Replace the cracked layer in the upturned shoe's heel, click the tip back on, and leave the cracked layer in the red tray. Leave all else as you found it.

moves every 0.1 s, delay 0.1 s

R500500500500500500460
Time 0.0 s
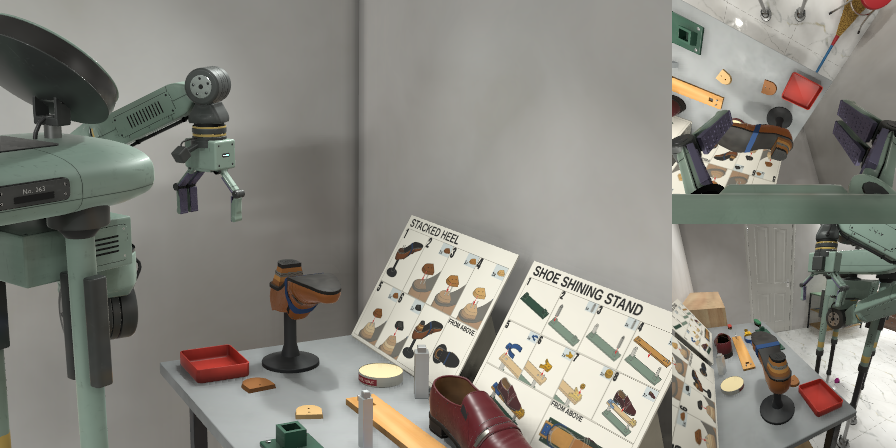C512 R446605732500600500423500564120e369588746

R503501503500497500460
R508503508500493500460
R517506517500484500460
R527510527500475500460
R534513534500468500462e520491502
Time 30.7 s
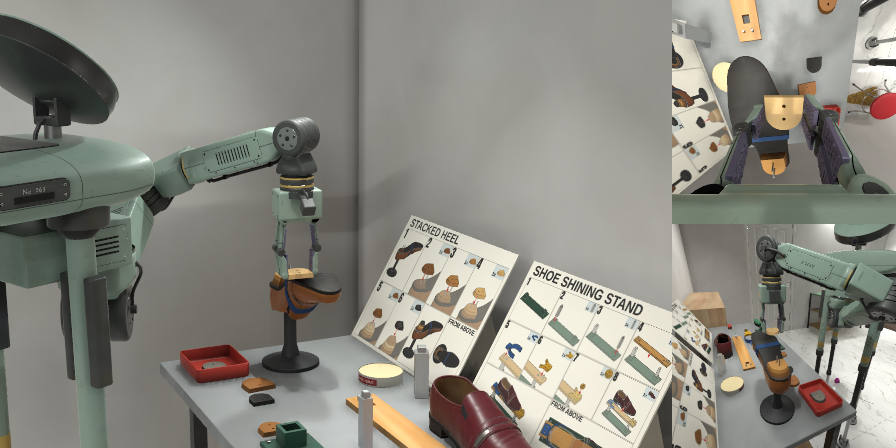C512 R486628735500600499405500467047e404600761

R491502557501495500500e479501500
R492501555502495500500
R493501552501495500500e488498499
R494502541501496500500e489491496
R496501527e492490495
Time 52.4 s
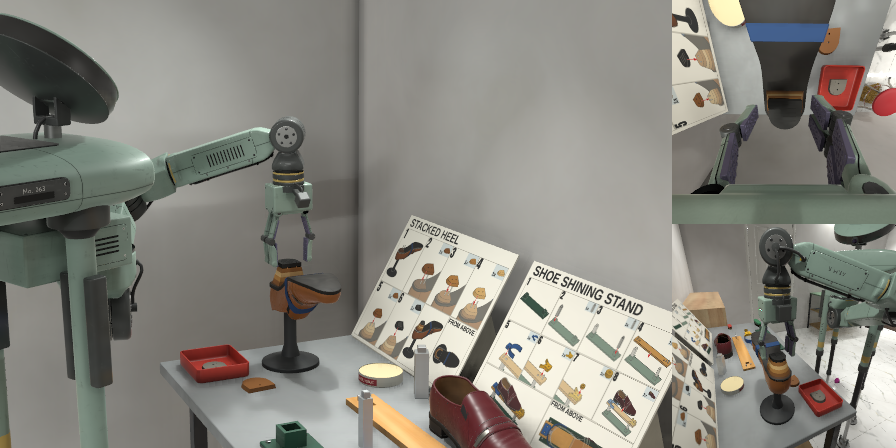C512 R481632766500600500409500458066e396601761

R499482499
R498471497
R493464492500500500534
R486465484
R479473477e484483490
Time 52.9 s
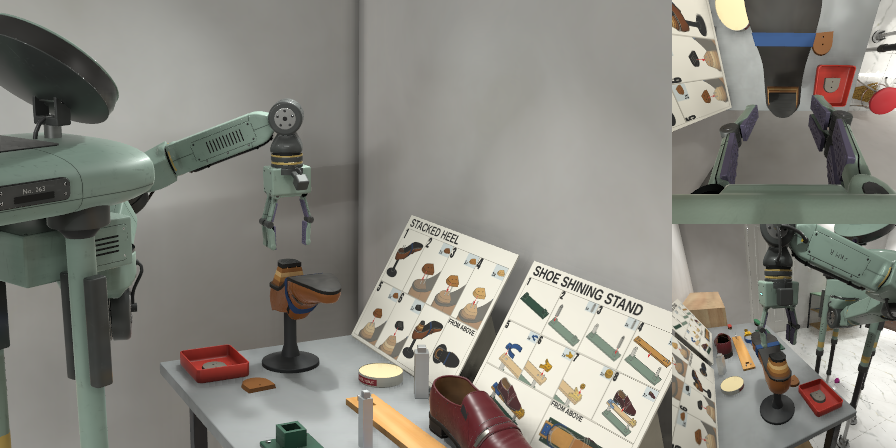C512 R479619764500600500409500458070e396594758

R476484472
R477493475
R483498482
R491501490
hold
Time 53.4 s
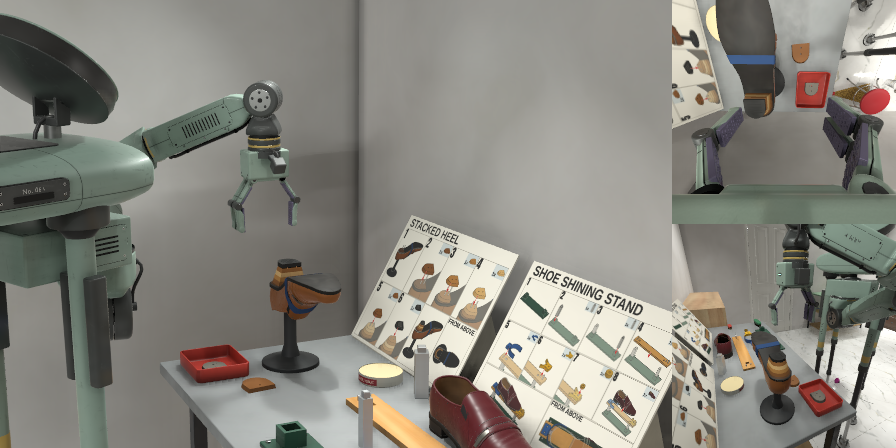C512 R469613753501600501409501458100e387591755

R499501499
hold
hold
R505504505500500500460
R510509512
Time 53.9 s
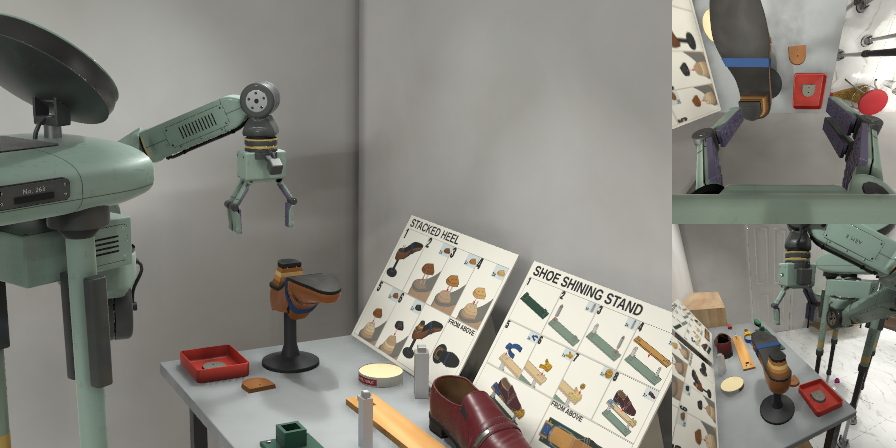C512 R469613753500600500409500458100e388591755

R519519522
R524526528
R525532528
R521534524
R512528514
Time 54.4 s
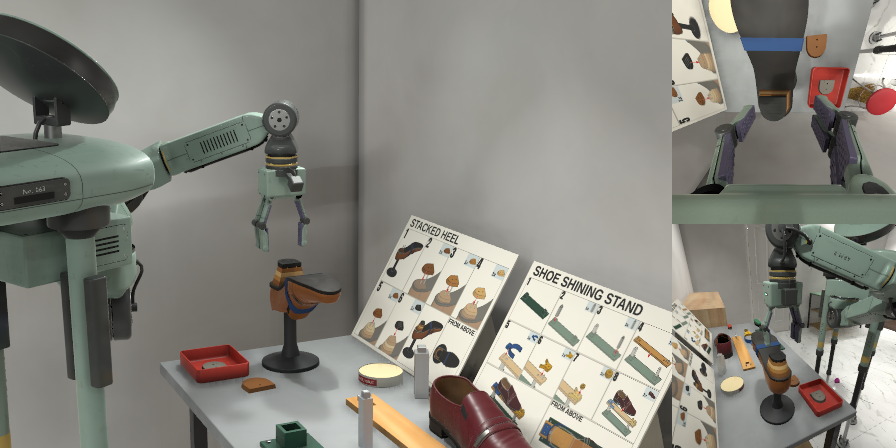C512 R480627765500600500409500458064e396598760

R504520505
R501510500
hold
hold
R500500500500500500460
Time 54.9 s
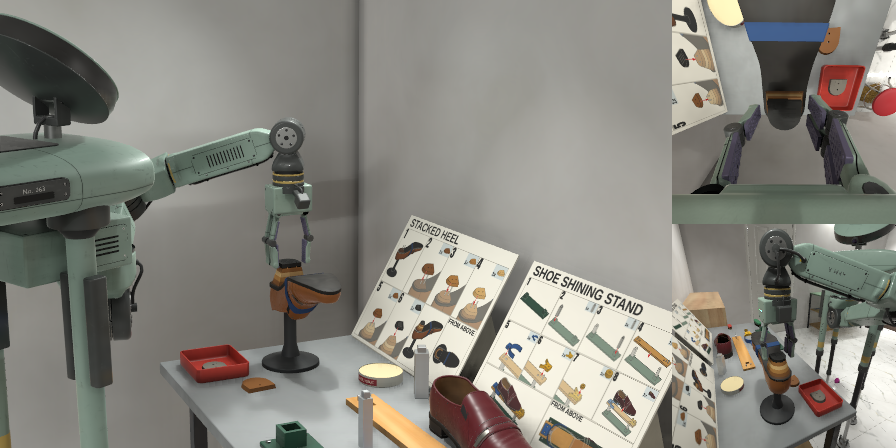C512 R481632766500600500409500458060e395601761

R500500500500500500460
R500500500500500500460
R500500500500500500460
R500500500500500500460
R500500500500500500490
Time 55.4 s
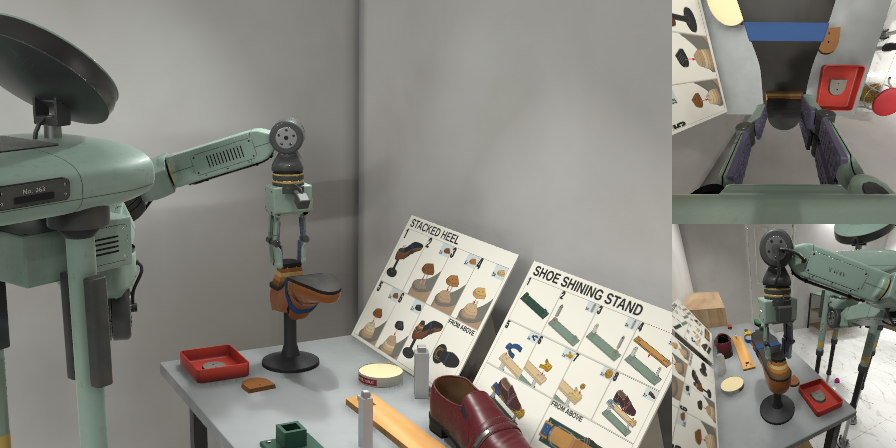C512 R481632766500600500409500458042e395601761

R500500500500500500490
R500500500500500500490
hold
R500497500
R500494500
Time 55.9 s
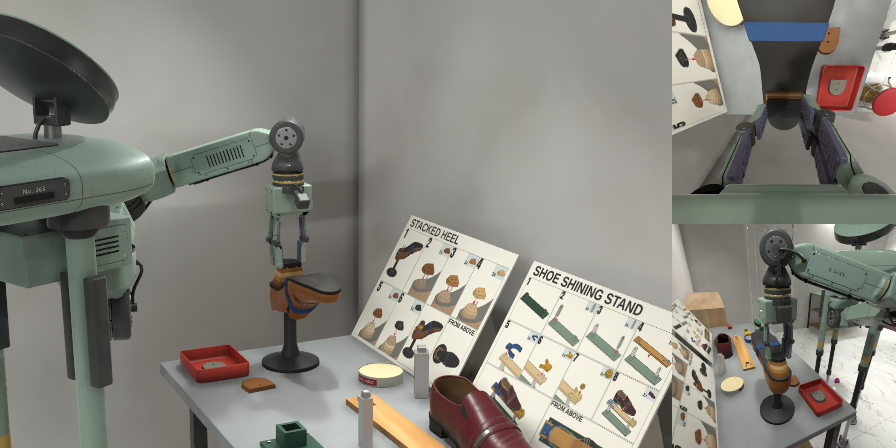C512 R481632766500600500409500458041e395601761

R500492500
R500492500
hold
hold
hold
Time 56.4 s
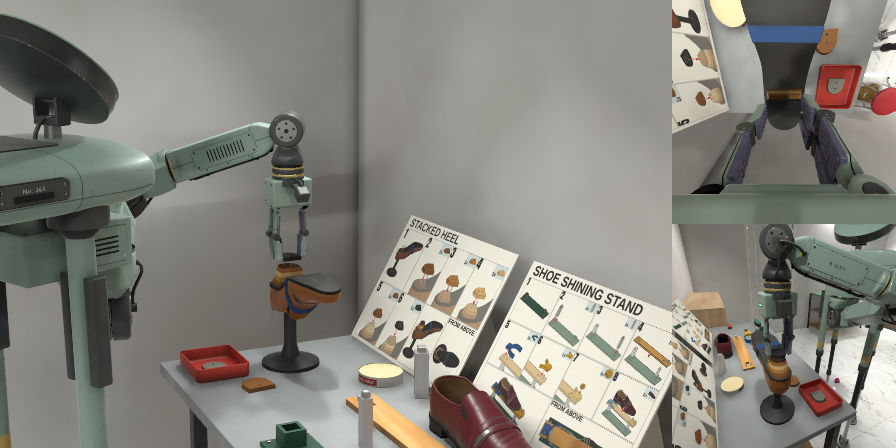C512 R481629766500600500409500458041e396599760

R500503500
R500506500
R500508500
R500508500
R500509500
R500509500
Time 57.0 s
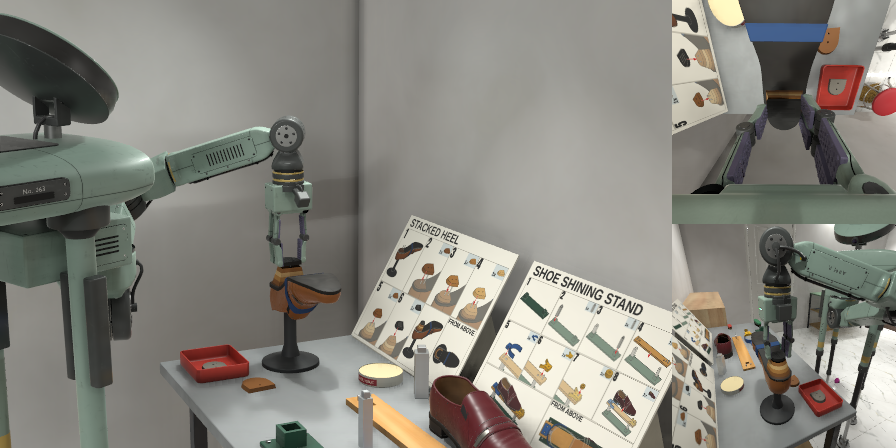C512 R481632766500600500409500458041e395601761

R500511500
R500514500
R500514501
hold
hold
R500511501
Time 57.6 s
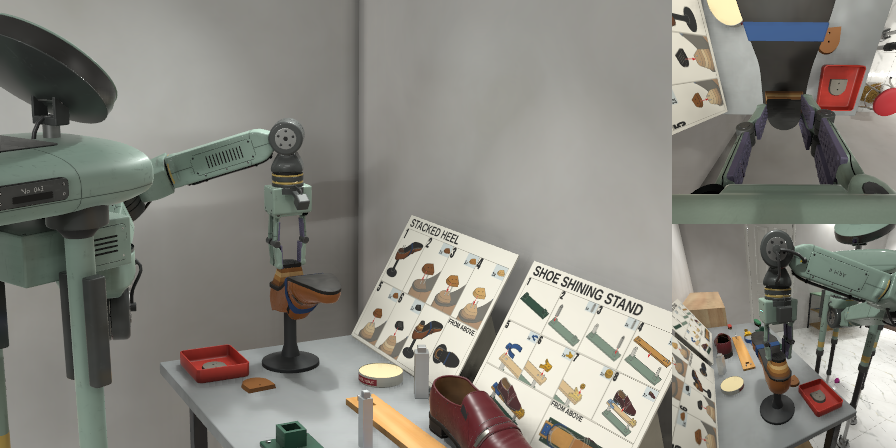C512 R480633766500600501409501458041e395601761

R500507501
R500504501
R500501500
R500499500
R500498500
hold
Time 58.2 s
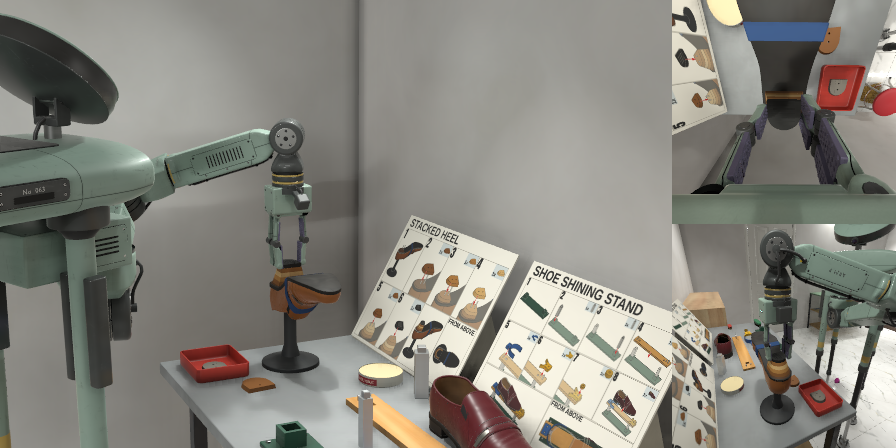C512 R481633766500600500409500458041e395601761

hold
R500498501500500500525
hold
hold
hold
hold
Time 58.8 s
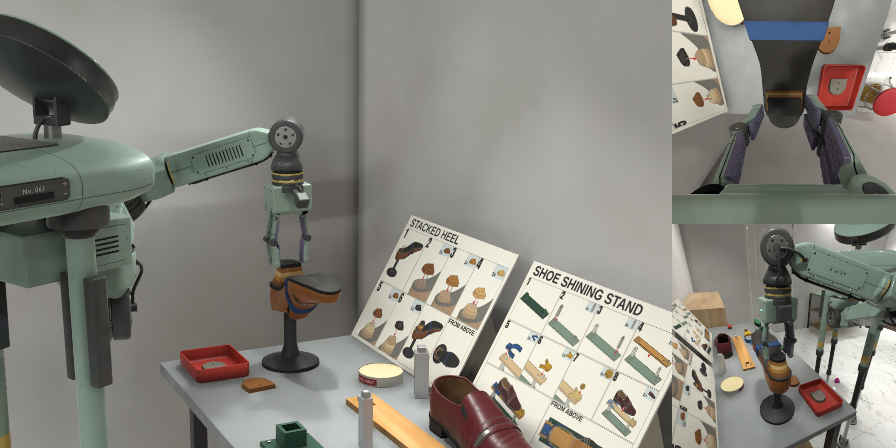C512 R481632767500600500409501458060e395601761

hold
R500497499
R500492499
R500482499
R498471498
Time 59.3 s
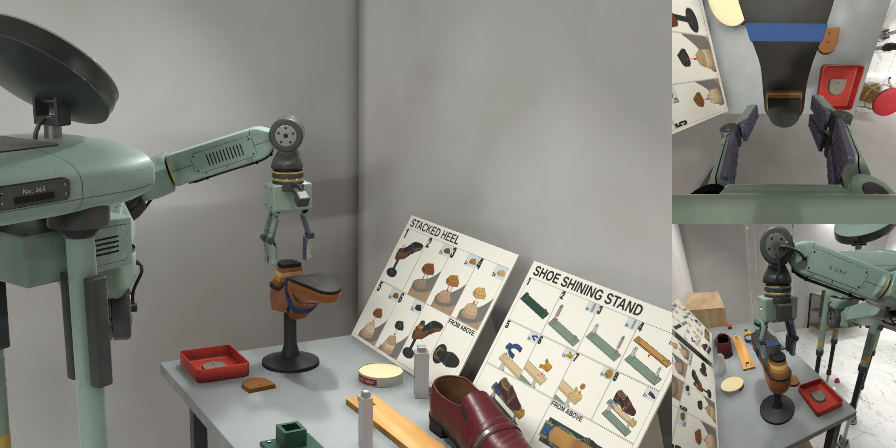C512 R480630766500600500409500458066e396599760

R493465493500500500534
R486465484
R480473477
R476484472
R477493475
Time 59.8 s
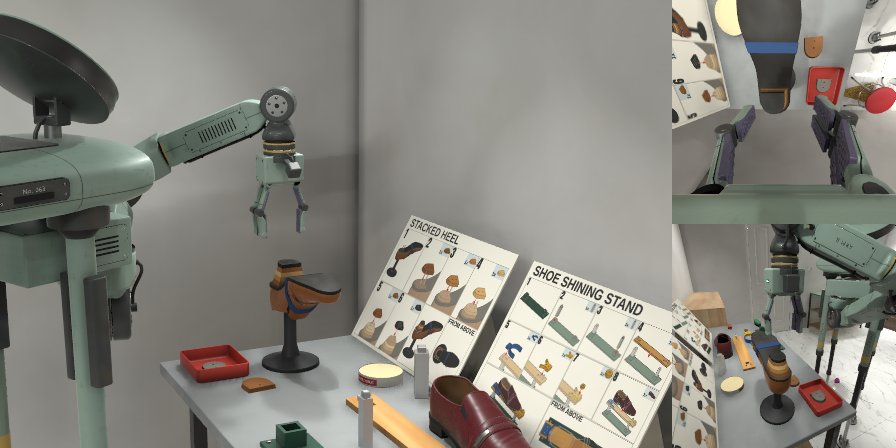C512 R474614759501600501409501458081e392592756

R483498481
R490500489
hold
hold
hold
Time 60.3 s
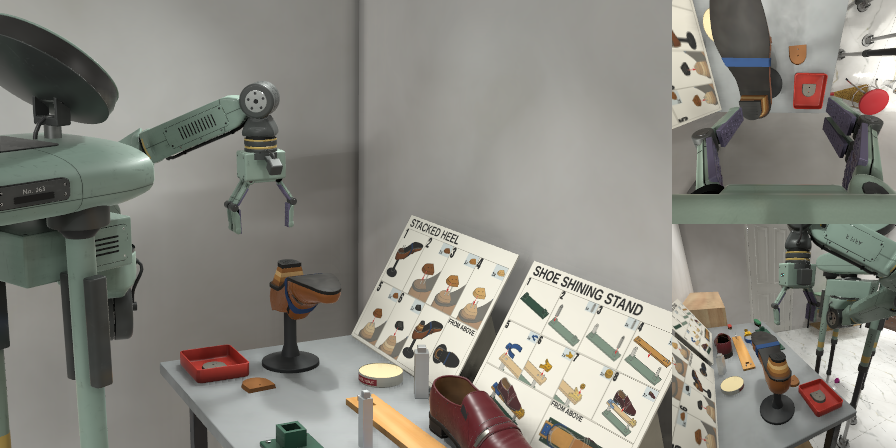C512 R468613752500600501409501458100e387592755

hold
hold
hold
hold
hold
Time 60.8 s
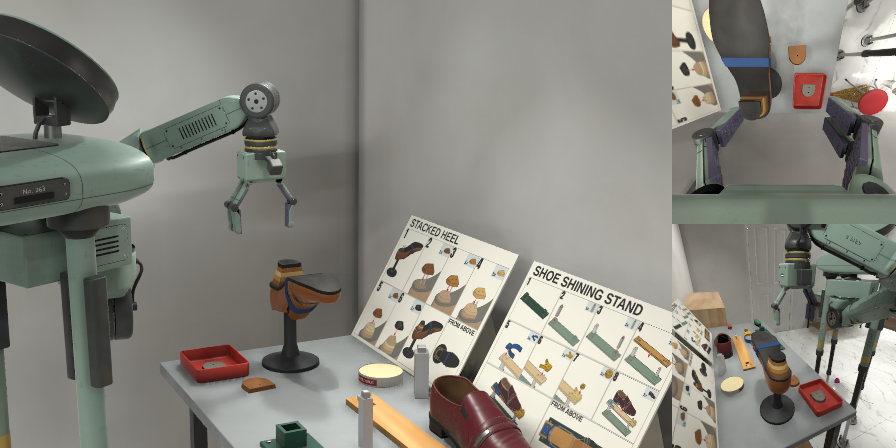C512 R468613752500600500409500458100e387592755

hold
hold
hold
hold
hold
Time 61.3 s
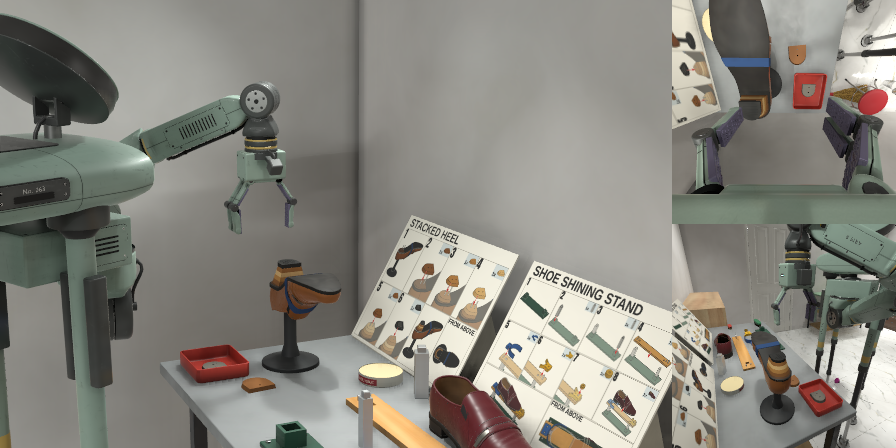C512 R468613752500600500409500458100e387592755

done
